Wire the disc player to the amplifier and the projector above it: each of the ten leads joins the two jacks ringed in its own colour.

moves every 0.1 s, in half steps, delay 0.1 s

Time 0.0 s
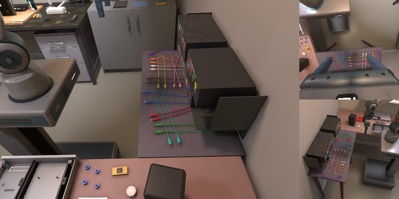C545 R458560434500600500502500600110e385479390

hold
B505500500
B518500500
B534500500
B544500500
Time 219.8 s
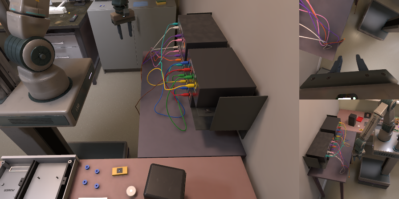C545 R465614484502600500408502462043e428495432

R490620497503582499500e506558577
R497620498504582493500
R500616500508580479500
R500610500512576459500
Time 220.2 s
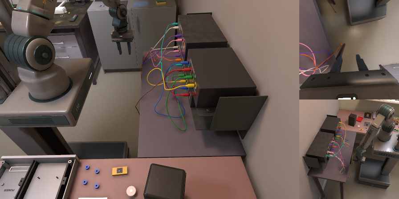C545 R462639483502600500402502520043e429506448

R500606500520572445500
R500602500527568437500
R504596498534562437500
R503586499537552440500
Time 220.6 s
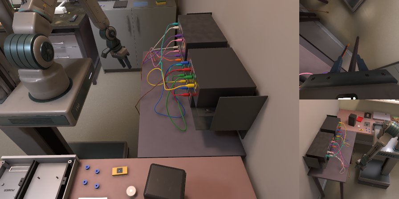C545 R462659483531595503426523563043e407527470

R503584499537546448500e334688531
R504598500541542457500e370696508
R504616500541536466500
R510620499533526480500e507636504
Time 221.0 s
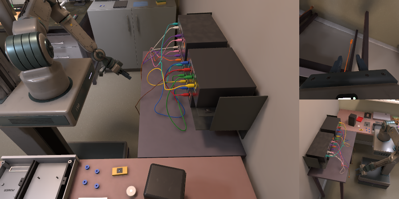C545 R463680483570571506469522593043e374564479

R512610500520516493500e562588513
R495504501501500503500
hold
hold
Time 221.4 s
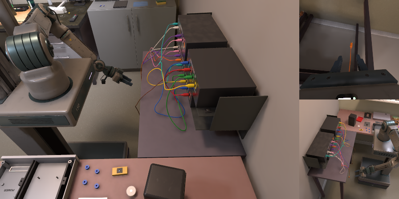C545 R465688483576565506479515597043e369579477

hold
hold
Re503494502
Re531480511
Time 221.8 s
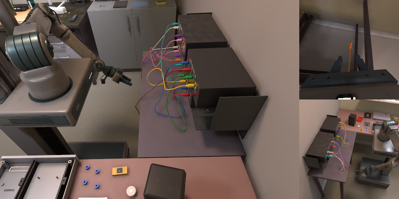C545 R464689483575566506480515597043e369578477

Re558462520
Re580456521
R500500500e587460518
Re587464513
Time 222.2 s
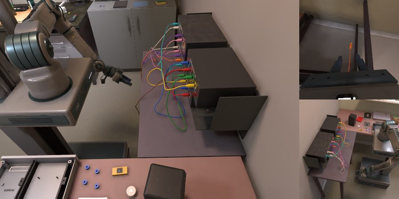C545 R464689483575566506480515597043e379572480

R499496502e587464509
Re592472505
Re578480501
hold
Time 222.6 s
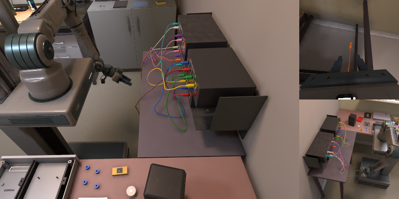C545 R464688483575565506479515597043e397565482

Re519498499
hold
hold
hold
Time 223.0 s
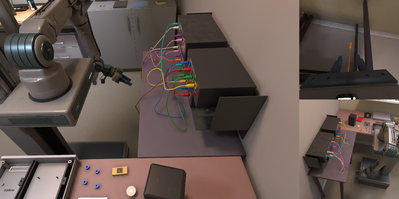C545 R464689483575566506480515597043e404564482

R500500500500500500460
R500500500500500500460
R500500500500500500465
hold
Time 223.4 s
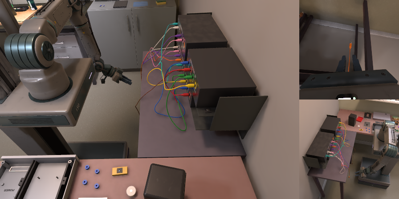C545 R464689483575566506479515597005e404564482

R500500500500500500526
hold
hold
hold
